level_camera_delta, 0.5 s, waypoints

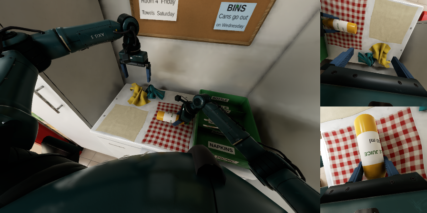R 93 538 367, -44 89 13, 29 0 96, 55. L -111 315 465, 0 100 0, -95 0 31, 110. Base. Camera 581, 0 75 66, 100 0 0

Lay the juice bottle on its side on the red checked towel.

R500510500500500500490 L500500500 B500500500
